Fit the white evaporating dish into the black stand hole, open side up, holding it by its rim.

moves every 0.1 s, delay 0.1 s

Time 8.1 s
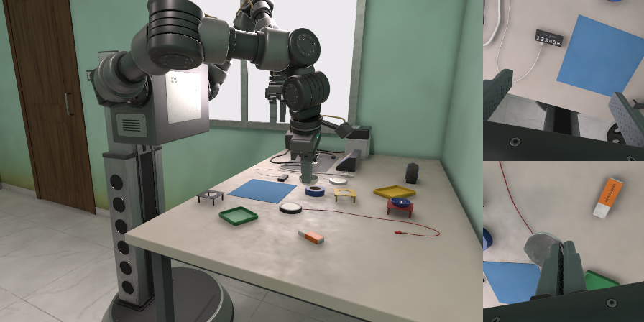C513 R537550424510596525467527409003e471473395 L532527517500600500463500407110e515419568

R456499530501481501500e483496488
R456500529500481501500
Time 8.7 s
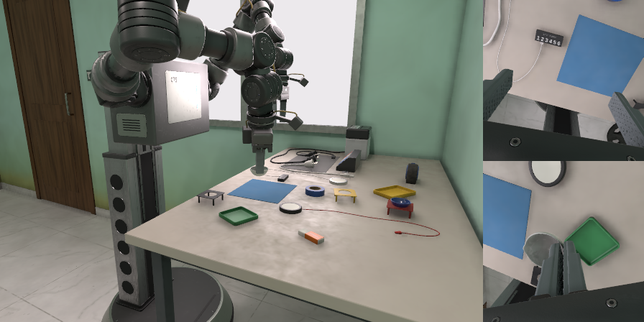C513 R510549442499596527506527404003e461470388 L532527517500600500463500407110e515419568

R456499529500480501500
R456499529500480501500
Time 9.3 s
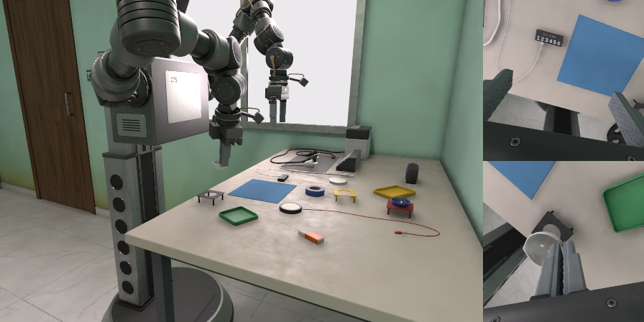C513 R486549457488596524544527414003e461467389 L532527517500600500463500407110e515419568

R490500506500493501500
hold
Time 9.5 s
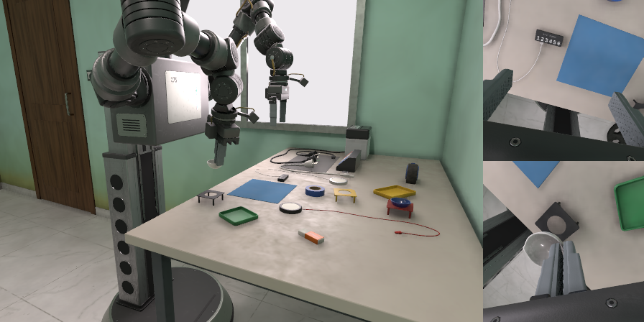C513 R483549459486596523551527418003e462467390 L532527517500600500463500407110e515419568

hold
R500500500
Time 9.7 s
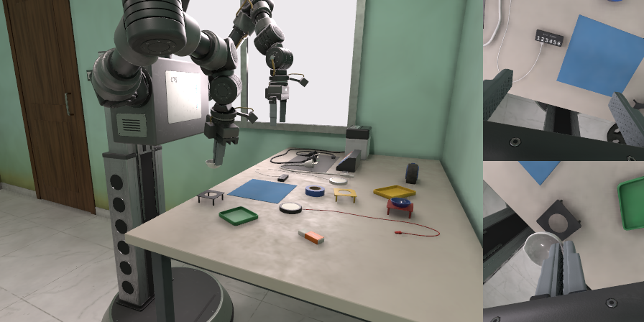C513 R482549460486596523551527419003e463467391 L532527517500600500463500407110e515419568

R499502501
R496511504
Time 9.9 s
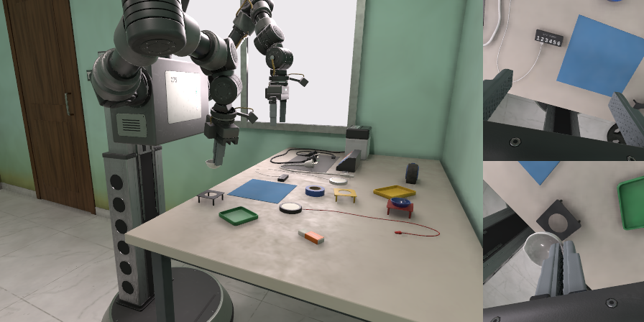C513 R482549459486596523551528418003e463467391 L532527517500600500463500407110e515419568

R492523507
R491532508e513521503
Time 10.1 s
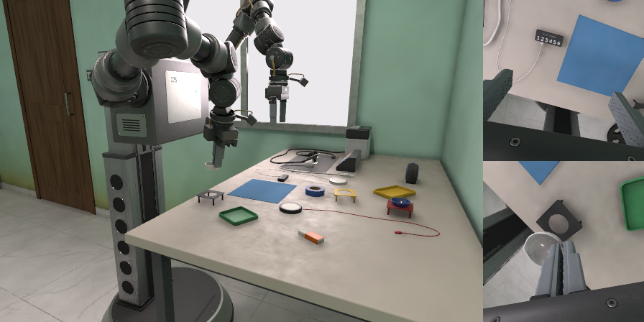C513 R481552461485596523551527418003e464468391 L532527517500600500463500407110e515419568

R492536507
R495533505
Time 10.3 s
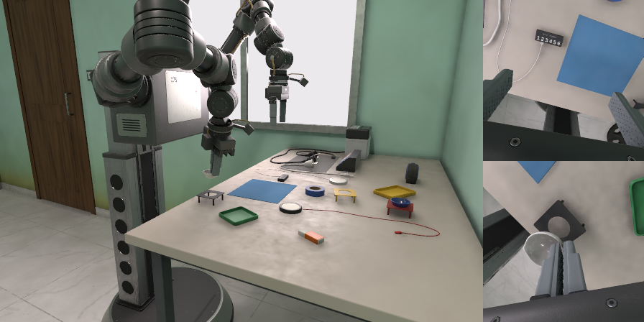C513 R480559462485596523551528418003e467473391 L532527517500600500463500407110e515419568

R497528503
R499523501
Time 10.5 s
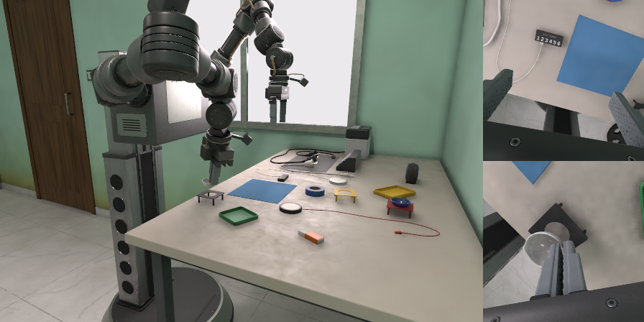C513 R479566463485596523551528419003e469478392 L532527517500600500463500407110e515419568

R499518500
R500511500
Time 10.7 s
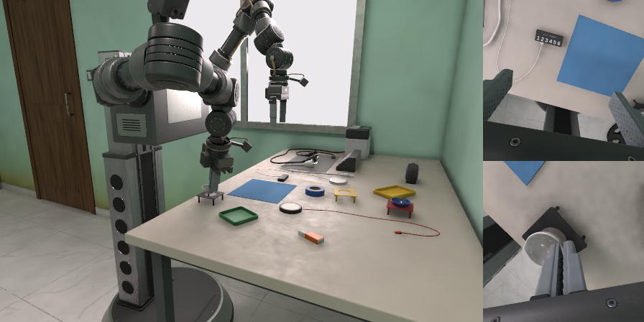C513 R479570463485596523551528419003e470483392 L532527517500600500463500407110e515419568

R500506500
hold
